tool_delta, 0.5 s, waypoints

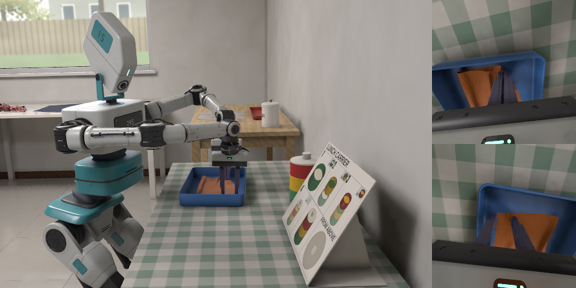R 38 550 1554, -2 100 1, -100 -2 7, 39. L 33 551 1785, -1 99 -10, 100 1 -7, 2. Base. Camera 571, -1 22 98, 100 3 0

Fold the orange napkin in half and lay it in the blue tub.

R500503504500500500490 L501499502500500500499
